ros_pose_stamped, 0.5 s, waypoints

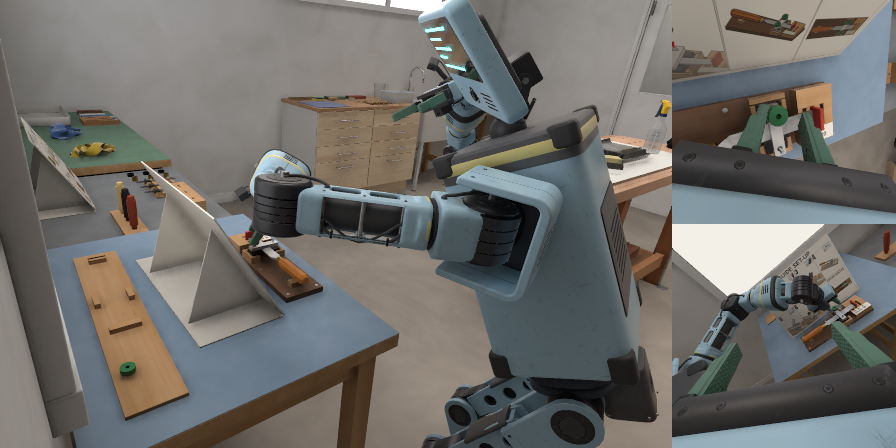R 368 -72 418, 40 84 -37, 78 -52 -34, 110. L 644 185 89, 46 3 -89, 70 -63 34, 38. Base. Camera -88 932 567, 50 -77 -39, -82 -56 7
right_pose: {position: {x: 0.3677, y: -0.0718, z: 0.4184}, orientation: {x: -0.768, y: -0.304, z: -0.411, w: 0.385}}
right_gripper: {position: 0.1100}
left_pose: {position: {x: 0.6445, y: 0.1846, z: 0.0892}, orientation: {x: 0.874, y: 0.424, z: 0.220, w: 0.088}}
left_gripper: {position: 0.0381}
base: {forward: 0.0000, left: 0.0000, turn_left: 0.000}

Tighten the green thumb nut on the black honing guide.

right_pose: {position: {x: 0.3679, y: -0.0717, z: 0.4183}, orientation: {x: -0.768, y: -0.304, z: -0.411, w: 0.385}}
left_pose: {position: {x: 0.6450, y: 0.1842, z: 0.0878}, orientation: {x: 0.720, y: 0.687, z: 0.082, w: 0.060}}
base: {forward: -0.0001, left: 0.0001, turn_left: 0.000}
